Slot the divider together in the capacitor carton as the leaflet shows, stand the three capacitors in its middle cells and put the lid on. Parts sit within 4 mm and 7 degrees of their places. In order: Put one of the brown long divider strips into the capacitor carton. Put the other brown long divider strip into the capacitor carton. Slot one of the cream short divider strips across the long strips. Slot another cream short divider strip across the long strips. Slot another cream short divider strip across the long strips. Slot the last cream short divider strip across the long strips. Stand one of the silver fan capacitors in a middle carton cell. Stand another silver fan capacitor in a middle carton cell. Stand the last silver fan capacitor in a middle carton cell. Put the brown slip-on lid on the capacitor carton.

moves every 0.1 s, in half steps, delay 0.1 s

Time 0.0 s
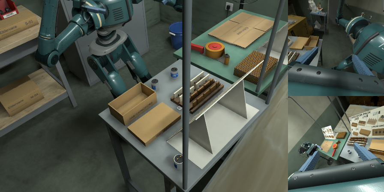C543 R446606504593536505489540409110e368655485 L498640572424537446444504583110e538680645

hold
B501499499
B503495496
B505489491
B508484486
B511479482
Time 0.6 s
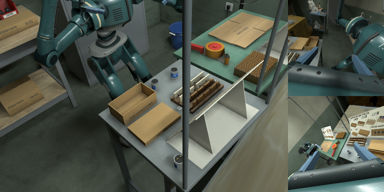C543 R445606502593536504488540409110e366655483 L497640569424537447445504583110e538680641

B514475479
B515471476
B517468473
B518465470
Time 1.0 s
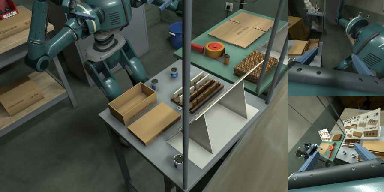C543 R437606489593536498483540410110e358655476 L493640553420537452450504586110e538680623

B519463468
B519462468
B519462468
B519462468
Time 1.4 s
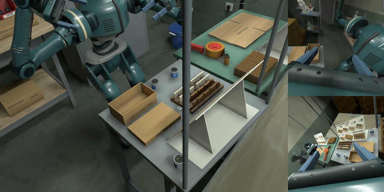C543 R423606471593536490475540412110e343655465 L486640529416537460458504591110e537680595

B518463469
B517466471
B516469473
B515472476
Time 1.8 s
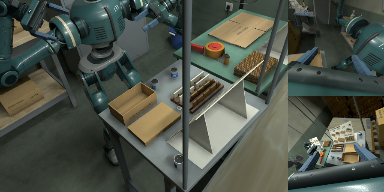C543 R408606454591536481467540415110e328655456 L475640507413537468467504594110e532680567

B513476480
B510481484
B507486487
B505491492
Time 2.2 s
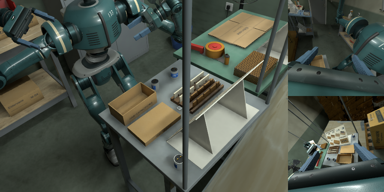C543 R396606443590536475461540417110e316655450 L467640491411537474473504596110e527680547

hold
hold
hold
hold
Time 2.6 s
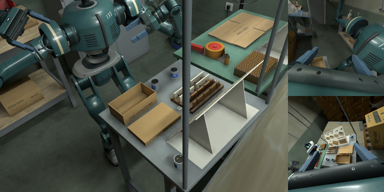C543 R394606442590536474460540417110e315655449 L466640489411537474474504596110e527680545

hold
hold
hold
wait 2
R503502497
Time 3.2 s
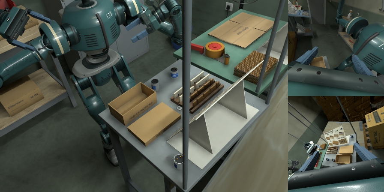C543 R394606442590536474460540417110e315655449 L466640489411537474474504596110e527680545

R509506492501500502500
R512510489501500504500
R515514486500502506500e503494497
R520518481500502506500e509496492
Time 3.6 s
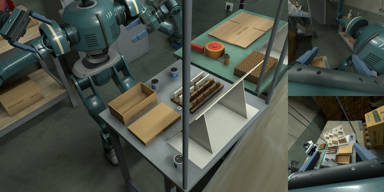C543 R396608440589538474459540418110e315654450 L466640489411537474474504596110e527680545

R523522478500500508500e506496493
R526526474499500510500e501496496
R527530472501502511500e503490497
R527536470500502513500e503490497
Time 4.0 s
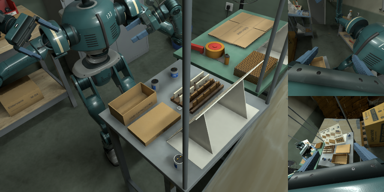C543 R402614434585545474456536418110e316653448 L466640489411537474474504596110e527680545

R528542469500502513500e503494497
R529546467500502515500e504494495
R529552465499502516500e501492496
R527556464499502516500e504494495
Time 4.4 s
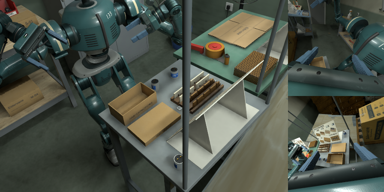C543 R407622428580553473451532419110e316651448 L466640489411537474474504596110e527680545

R525562466499502516500e501492498
R522566467499502518500e499492498
R518568468499502518500e499492498
R513570468499502518500e501492498
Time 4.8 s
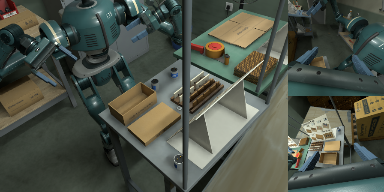C543 R413636421572563472447525419110e317650447 L466640489411537474474504596110e527680545

R509574469499502518500e496492499
R504576472499502518500e496492501
R501576475498500520500e496494499
R496574478499500518500e498498499
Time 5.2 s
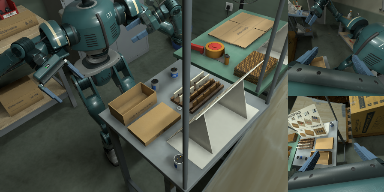C543 R414652414562572471443517420110e316648447 L466640489411537474474504596110e527680545

R493572481499500518500e498498501
R490570483499500516500e497496503 Le500500500
R489564486497498516500e498496501
R487560488498498514500e498500501
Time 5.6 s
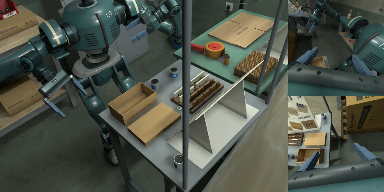C543 R413667410552580471442509419110e316648448 L466640489411537474474504596110e527680545

R486556492500498513500e496498501
R485550494500498513500e496498501
R487544496499498510500e498498501
R488536497500500508500e498500501
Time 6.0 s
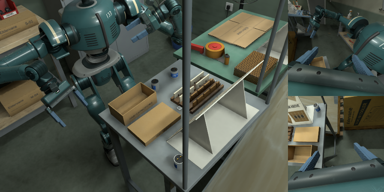C543 R410678409545585471442503418110e316647448 L466640489411537474474504596110e527680545

R490528497500500506500e498500499
R494522498500500506500e500498500 Le501500498
R496514499
R498506499
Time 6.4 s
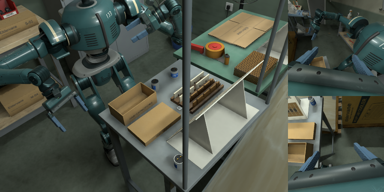C543 R408684408541587471443500418110e315647448 L466640489411537474474504596110e527680545

hold
hold
hold
L518516497503496497460
L540532493505494491460
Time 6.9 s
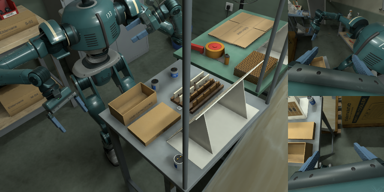C543 R408685408541587471442500418110e315647449 L466640489411537474474504596110e527680545

L564550487508490486460
L578562483511486484460
L584568483511484482460
L586570484512484481460
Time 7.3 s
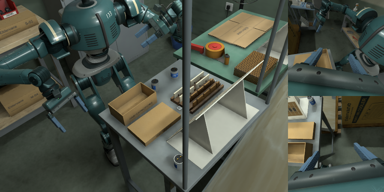C543 R408685408541587471442500418110e315647449 L478649487416546470467501594080e529681552

L588570484512484481460
L588570484512484481460
L588570484512484481500
L586568484512484481500
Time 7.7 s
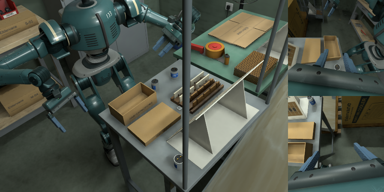C543 R408685408541587471442500418110e315647449 L496664483427560466456499590044e531680559

L587568486512486481500
L587568486512484479500
L588568484512484481500
L588568484512484481500
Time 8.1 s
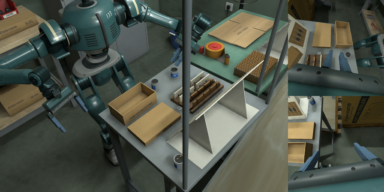C543 R408685408541587471442500418110e315647449 L515679480440572464447498584022e532678562

L588568484512484481500
L587568486512484481500
L581568486512486481500
L572566488509486482500
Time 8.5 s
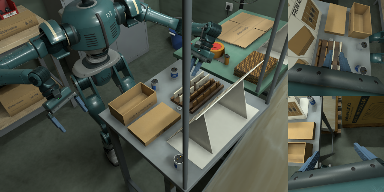C543 R408685408541587471442500418110e315647449 L536696476457583466436498577022e533676559

L545558490
L518544495501496496500
L503528497501498498500
L500512500
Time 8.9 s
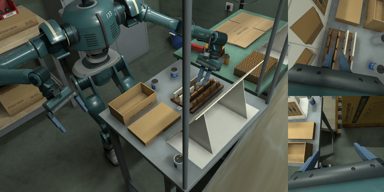C543 R408685408541587471442500418110e315647449 L544706475463587467432499574022e532677558

L500504500
L500500500
hold
hold
L499518502
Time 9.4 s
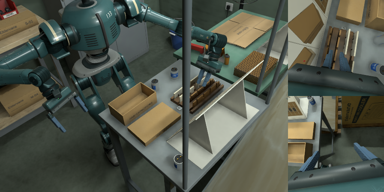C543 R408685408541587471442500418110e315647449 L544708475464587467432500573022e532678559

L498536506
L498546506e491524508
L499542502
L500532500
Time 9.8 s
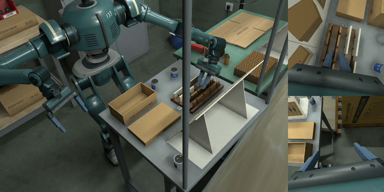C543 R408685408541587471442500418110e315647449 L544714476464587467432500573022e531681560

L500518500
hold
R500500500
L500500500500498500478
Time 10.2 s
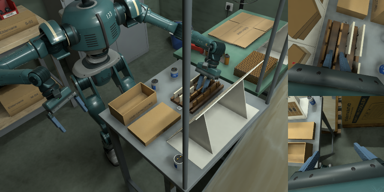C543 R408685408541587471442500418110e315647449 L544719476464587467432500573022e530683560

hold
hold
hold
hold
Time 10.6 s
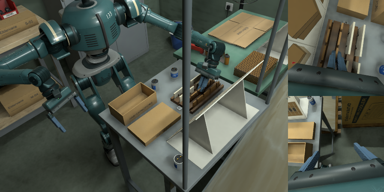C543 R408685408541587471442500418110e315647449 L544719476464587467431500573006e530683560

hold
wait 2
L500476500
L500450500
L500428500
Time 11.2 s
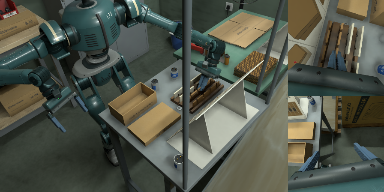C543 R408685408541587471442500418110e315647449 L544715476464587466431500573005e531682560

L494418498
L473422494
L446436486
L420458481
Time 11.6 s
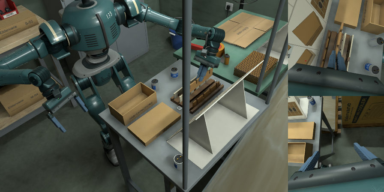C543 R408685408541587471442500418110e315647449 L540699475465587466431500573005e533677559

L405476476
L399490475502500499500e486520477
L397496474
L395500475
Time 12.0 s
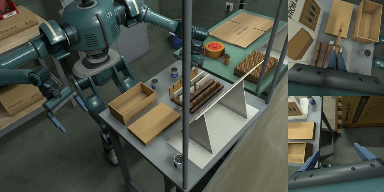C543 R408684408541587471442500418110e315647449 L520694470466588467431500572005e532678556

L395500475
L395498475500502500500
L395498474
L395498474501500498500
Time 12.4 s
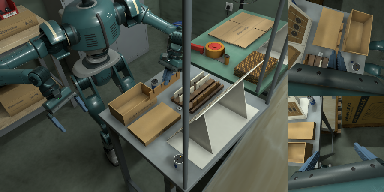C543 R408685408541587471442500418110e315647449 L498694465466588468432500573005e528682549

L397500476
L397500476e463512441
L399500475502500501500e459512440
L416510480e463510454
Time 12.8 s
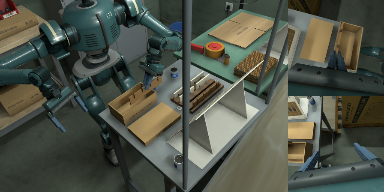C543 R408685408541587471442500418110e315647449 L475694460467589468431500573005e521684537

L439522486e472512473
L469524493
L490518497
L500510500
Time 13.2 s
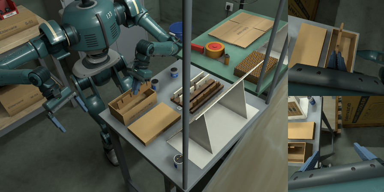C543 R408685408541587471442500418110e315648449 L464698457467589469431500573005e515687531

hold
hold
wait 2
L501506502501500498500
L501510502
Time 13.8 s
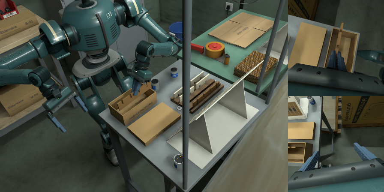C543 R408685408541587471442500418110e315648449 L464699457467589469431500573005e515687531

L499512502
L498512499
L497510497
L497506497
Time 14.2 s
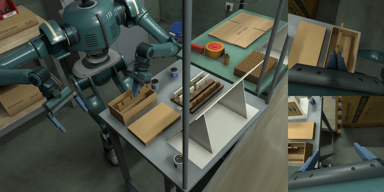C543 R408685408541587471442500418110e315648449 L464702457467589469431500573005e515688532

L497506497499502502500
L500510500497502503500
L501514502497500503500
L503518503497498503500
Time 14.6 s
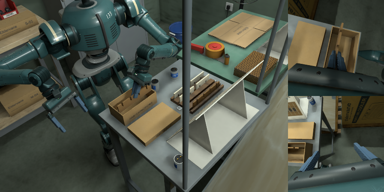C543 R408685408541587471442500418110e315648449 L464704457466588468432500573005e515689532

L502528501
L500536500
L500540500
L500542500
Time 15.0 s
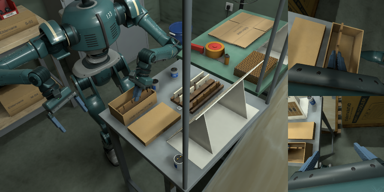C543 R408685408541587471442500418110e315648449 L464711457465588467431500573005e515692536

L500542500
L500536500
L502526501
L502514501
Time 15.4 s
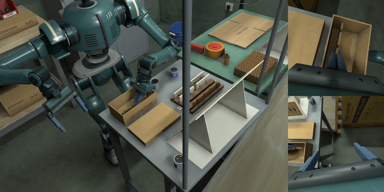C543 R408685408541587471442500418110e315648449 L464718457465588467431500573005e514695539

L500506500
L499504502500500500500
hold
hold
L500504500502502501510
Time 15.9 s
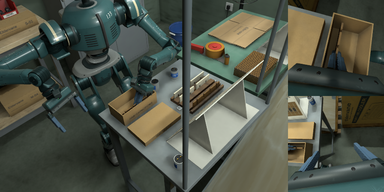C543 R408685408541587471442500418110e315647449 L464719457465587467431500573005e514696540

L500504500502502501508
L498500499500500500500
hold
hold
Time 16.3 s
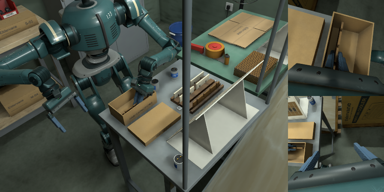C543 R408685408541587471442500418110e315648449 L464719457465587467432500573013e514696540

L500500500
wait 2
L500476500
L502448501e503486484
L508426500
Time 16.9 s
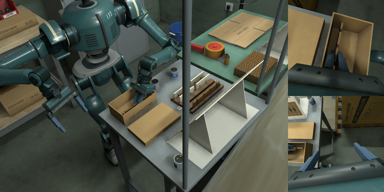C543 R408685408541587471442500418110e315648449 L464718457464587467432500573013e514695539

L520422502500500500509
L552442507501500498500
L586470513
L606490516498500499500
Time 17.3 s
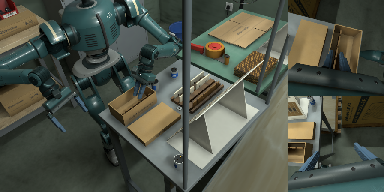C543 R408685408541587471442500418110e315647449 L469703458465588467432500573022e517689537

L610498517
L611502518499500498500
L612502516e522488540
L611500514
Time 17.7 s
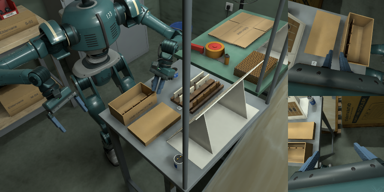C543 R408685408541587471442500418110e315647449 L492702461466587466432501573022e525685547

L610502516498500499500
L612502516
L611502518499500498500
L610500517
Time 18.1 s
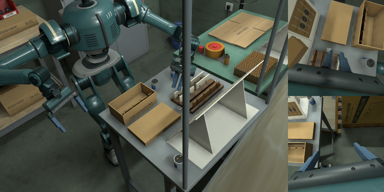C543 R408685408541587471442500418110e315647449 L516702465466587465432503573022e529682553

L610502516499500498500
L610502516
L602506515499500498500
L568520509
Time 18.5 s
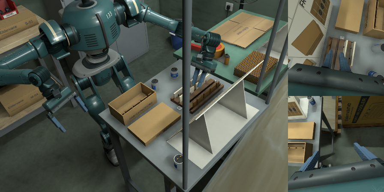C543 R408685408541587471442500418110e315647449 L540702468466587464432504573022e532676554

L534532506
L510528501
L502516499
hold
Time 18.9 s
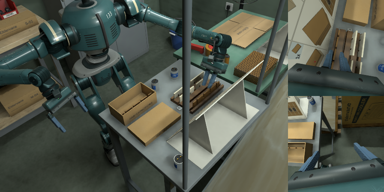C543 R408685408541587471442500418110e315647449 L550707470467587464432505573022e532675554

hold
hold
L500520500
L500538500501498498500
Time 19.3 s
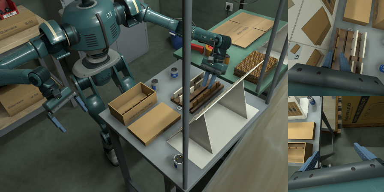C543 R408685408541587471442500418110e315647449 L550708469467587464432505573022e532675553

L498546499
L500542500
L500532500
L500518500
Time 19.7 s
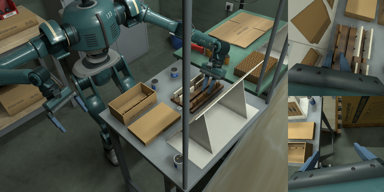C543 R408685408541587471442500418110e315647449 L549716469468588464431505573022e531678554

L500508500
hold
hold
L500500500500500500478
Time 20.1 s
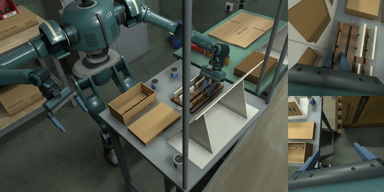C543 R408685408541587471442500418110e315647449 L549719469468588464431505573022e531679554

hold
hold
hold
hold
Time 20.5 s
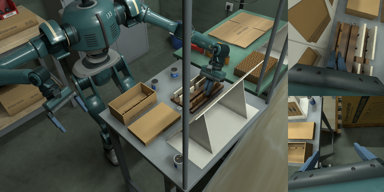C543 R408685408541587471442500418110e315647449 L549719469468588464432505573005e531679554

hold
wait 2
L500476500
L500450500
L498426499e508480494
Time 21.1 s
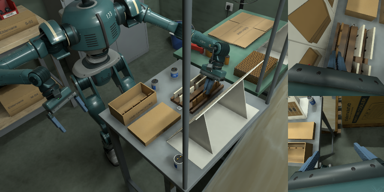C543 R408685408541587471442500418110e315647449 L550716469468588464431505573005e531679554

L492418498
L470422497
L442436498502500501500
L418458497
